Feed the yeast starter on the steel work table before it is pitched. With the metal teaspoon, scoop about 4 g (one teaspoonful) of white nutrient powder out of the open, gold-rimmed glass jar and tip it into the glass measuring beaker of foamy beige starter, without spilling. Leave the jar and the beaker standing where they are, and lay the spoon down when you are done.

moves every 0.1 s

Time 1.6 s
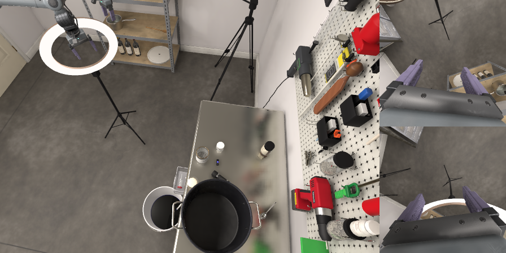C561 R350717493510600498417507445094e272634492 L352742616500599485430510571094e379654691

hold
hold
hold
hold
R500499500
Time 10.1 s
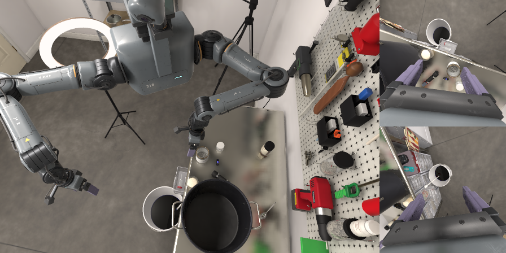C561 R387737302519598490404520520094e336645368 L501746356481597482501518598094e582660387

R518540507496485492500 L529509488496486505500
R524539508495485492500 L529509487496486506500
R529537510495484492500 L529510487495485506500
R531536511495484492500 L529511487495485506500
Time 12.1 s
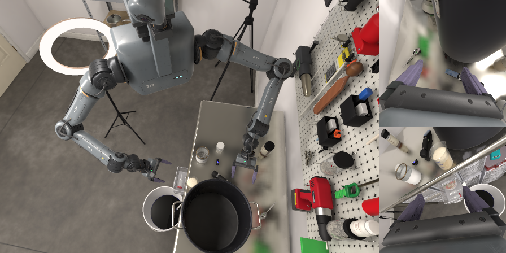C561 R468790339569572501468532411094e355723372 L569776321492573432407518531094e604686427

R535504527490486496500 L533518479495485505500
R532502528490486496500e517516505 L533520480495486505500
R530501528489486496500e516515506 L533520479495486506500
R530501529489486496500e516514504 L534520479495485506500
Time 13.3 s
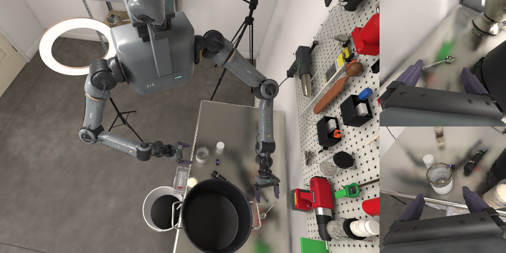C561 R499792365575565511515500401094e374738374 L602795300515563424402500481094e592704414

R499500500
R500501500 L500500500
R500505500e500505501 L500505500e500503498
R500513500e499513501 L500513500e500511498
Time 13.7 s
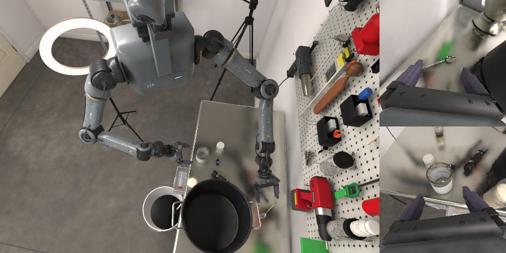C561 R499792364575565511515500401094e374738375 L602796300515563424402500481094e592705413

R499520501e499519500 L499520500e500519499
R500522501e499521500 L499522500e500522500
R500519500e499521500 L500520500e501520500
R500513499e499515500 L500513500e501514501
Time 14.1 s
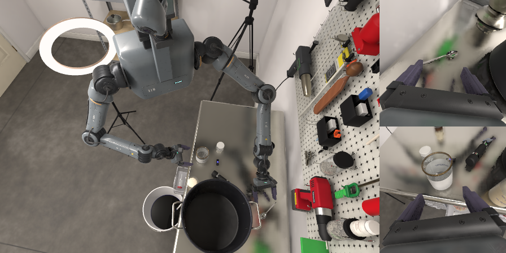C561 R499801365575565511515500401094e374747375 L602805300515563424402500481094e592714413

hold
hold
L501501500
hold
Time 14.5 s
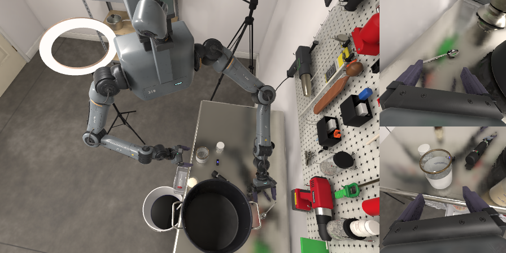C561 R499803364575565511515500401094e374749375 L602806300515563423402500481094e592715413

hold
R505501501 L500500497
R511501502 L500500493
R519502504 L502500487
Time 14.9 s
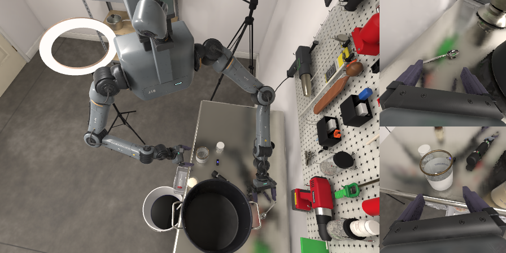C561 R501803365575565511515500401094e376750375 L602806299515563423402500481094e591715412

R525503505500500499500 L503501482
R527503506 L503502479
R525503505 L503502479
R522503504 L502503482
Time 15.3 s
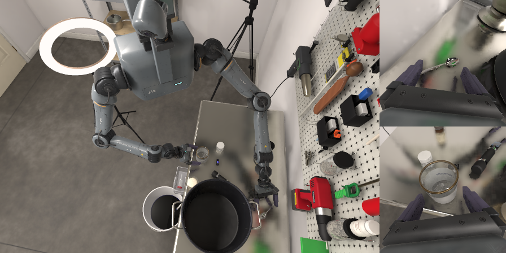C561 R511804367576564511515500401094e385753375 L603807292515563424402500481094e584718404

R519502503 L502504486501500500500
R516502503 L501506491
R514502502 L501507494
R511502502 L500506497
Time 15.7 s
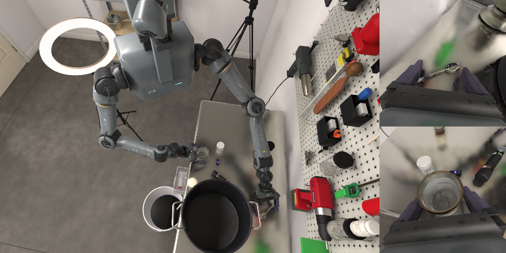C561 R519805368576564511515500401094e392755374 L604809286514563424402500482094e577720398

R507501501 L500504499
R503500500
hold
hold
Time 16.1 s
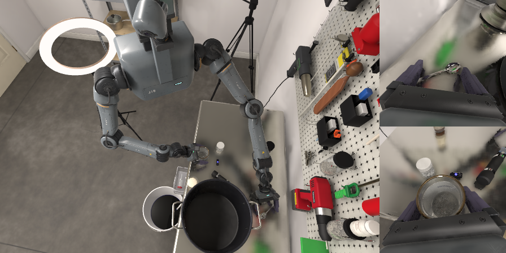C561 R522806369576564511515500401094e394755374 L604811286514563424402500481094e576721397

hold
L500501500
L500502500
hold
L500502500
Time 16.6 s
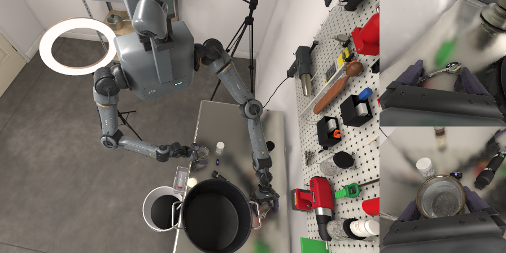C561 R522806369576564511515500401094e394755374 L604811286515563424402500481094e575722397

L500502500
L499502500
L500502500
L500502500
L500500500
hold
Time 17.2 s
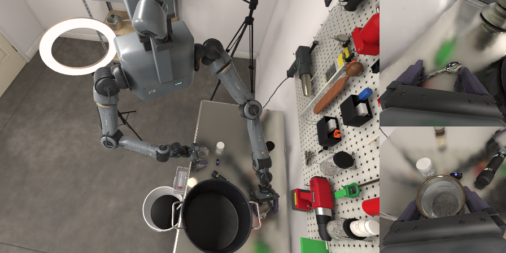C561 R522806369576564511515500401094e394755374 L604812286514563424402500481094e575722397

hold
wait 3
L496500501
L493499503
L493499505
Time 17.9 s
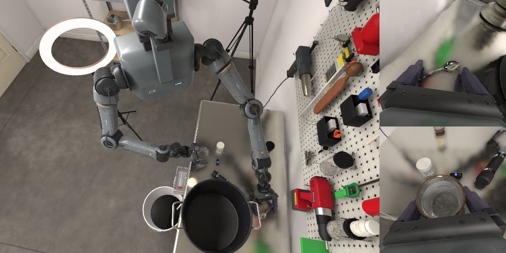C561 R522806369576564511515500401094e394755374 L603812286514563424402500481094e576722398

L495499506500500500490
L495500506
L496500507500500500480
L497500508
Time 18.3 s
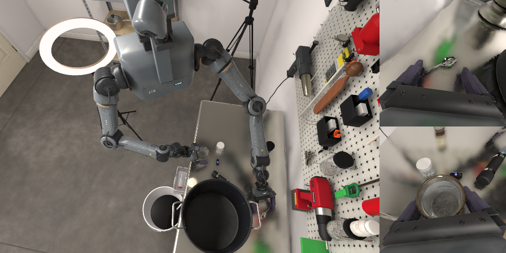C561 R522806369576564511515500401094e394755374 L600811289515563424402500481094e580721401

L498500508500500500469
L498501508
L498501507500500500484
L498500507
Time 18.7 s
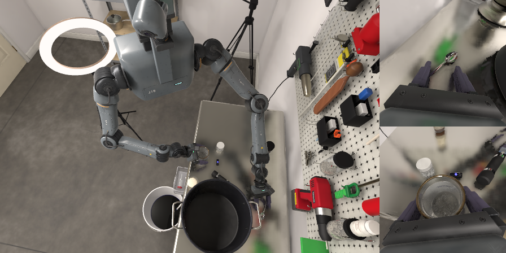C561 R522806369576564511515500401094e394755374 L599811292515563424402500481053e583720405

L496500507500500500491
L496501507
L496501506500500501492
L496500505
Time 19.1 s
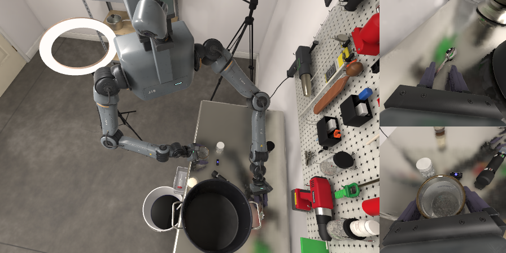C561 R522806369576564511515500401094e394755374 L598812295515563424402500481037e586719407

L497500504500500500493
L496500503
L496500502
L496500502
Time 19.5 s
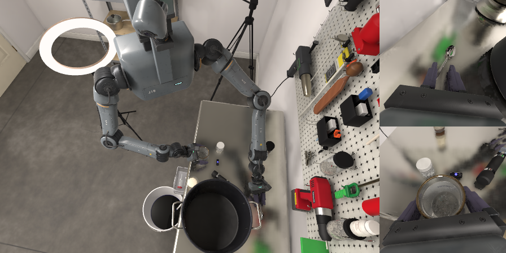C561 R522806369576564511515500401094e394755374 L596811297515563424402500481029e587719409

L497500502
L498500501
L499500500500500500497
L499500500
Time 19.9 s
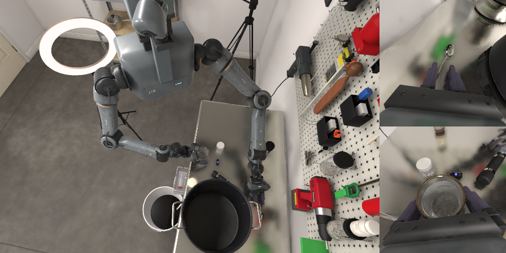C561 R522806369576564511515500401094e394755374 L595811297515563424402500481029e587719409

hold
hold
hold
hold
hold
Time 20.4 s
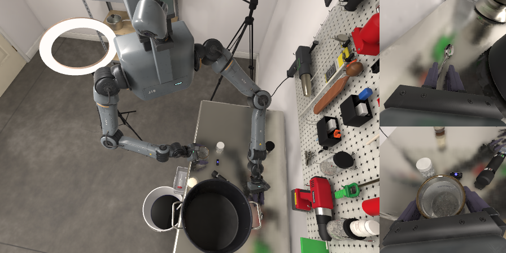C561 R522806369576564511515500401094e394755374 L595812297515563424402500481026e587719409

L501500500500502500500
L501500500499505500500
L502499501499508500500
L502500502500511500500
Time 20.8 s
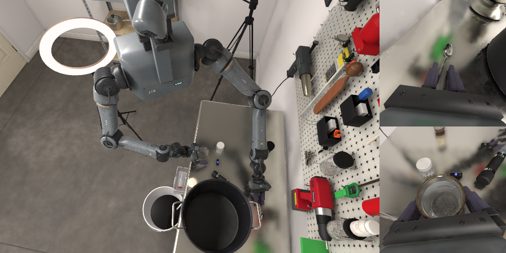C561 R522806369576564511515500401094e394755374 L595811297509563423401500488026e588719410

L502500502500512500500
L501500501500512500500
L501500501500509500500
L501499500500506500500
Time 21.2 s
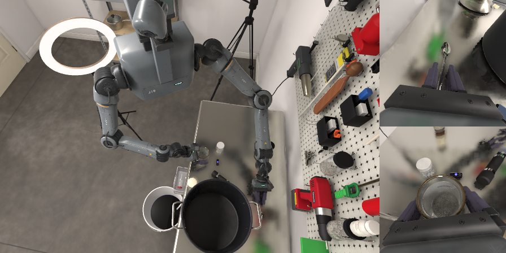C561 R522806369576564511515500401094e394755374 L596811298496563422400500505026e588718409

hold
hold
hold
L499497500
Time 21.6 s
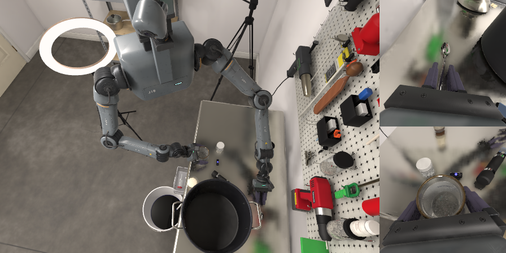C561 R522806369576564511515500401094e394755374 L596811298495563422400500507026e588718409

L498494500
L496494501
L492495501
L490498501
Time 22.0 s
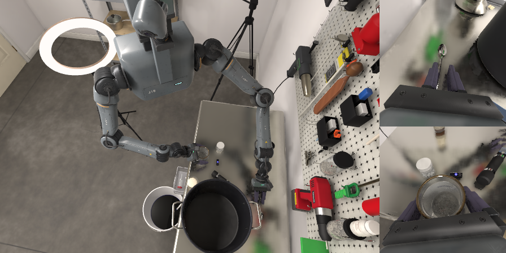C561 R522806369576564511515500401094e394755374 L594809298495563422400500507026e590716410

L491500501
L494502501
L499503500
L502504499
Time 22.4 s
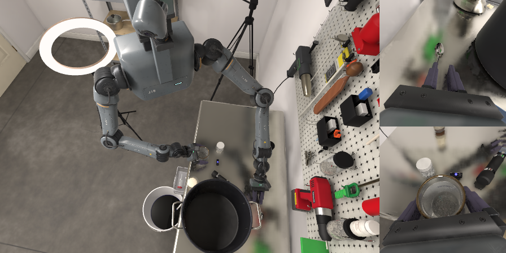C561 R522806369576564511515500401094e394755374 L592810298495563422400500507026e590716410

L502504500
L502503500
hold
L501500501
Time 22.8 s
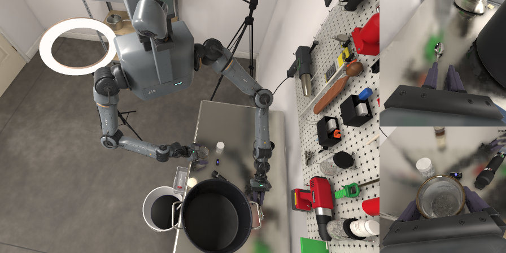C561 R522806369576564511515500401094e394755374 L592810298495563422400500507026e589717410

L501498501
L505497500
L510498499
L510501499
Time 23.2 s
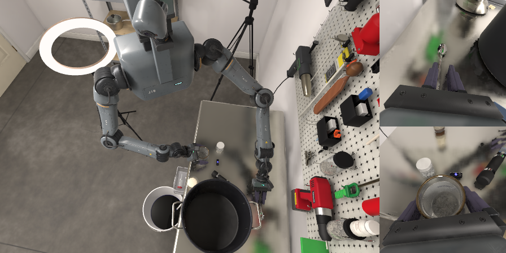C561 R522806369576564511515500401094e394755374 L595809298495563422400500507026e589716410

L507504500
L503506500
L501506500
L500503499
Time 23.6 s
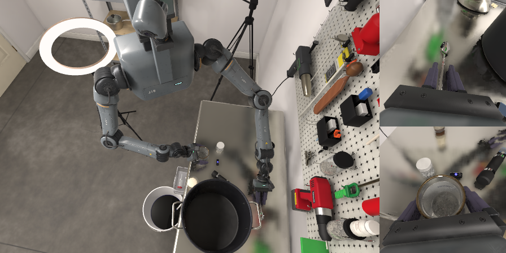C561 R522806369576564511515500401094e394755374 L596812298495563423400500507026e588718409

hold
hold
L500500500
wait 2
R500500500500500500460 L499500500500500500475
R500500500500500500460
R500500500500500500460
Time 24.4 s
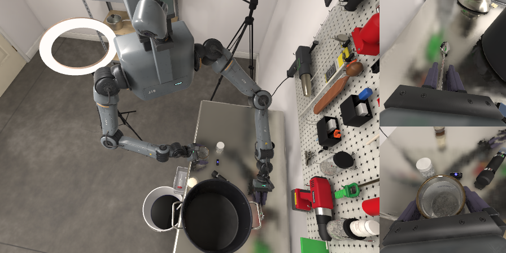C561 R522806369576564511515500401090e394755374 L596812298495563422400500507026e587718409

R500500500500500500460
R500500500500500500490
R500500500500500500490
R500500500500500500490
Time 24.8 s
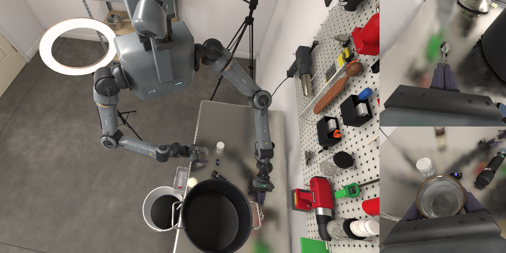C561 R522806369576564511515500401080e394755374 L596812298495563422400500507007e587718409

hold
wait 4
R498497500 L500496500
R496494500 L500491500
R494489499502500500500 L500484500
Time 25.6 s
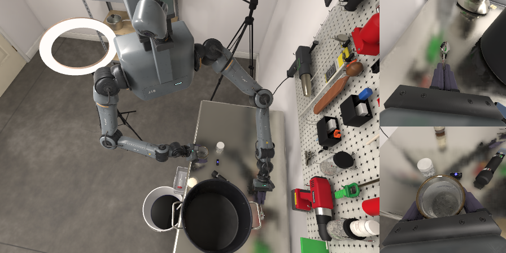C561 R521804369576564512515500401080e393755374 L596809298495563422400500507007e589717409

R493485500504500501500 L499480502500501500500
R494484502508500501500 L497479507500503500500
R498484505513501501500 L493482513500504500500
R501484508516501502500 L488487520500506500500
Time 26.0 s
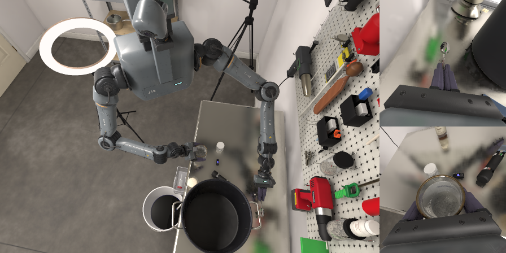C561 R518798370575564519514512402080e392754372 L595801301493563423400500510007e595710415

R502485509517501502500 L484491526500509500500
R502485508517500502500 L482494530500510501500
R502485508518500502500 L481494531499510501500
R503486508518501501500 L481493530499510500500
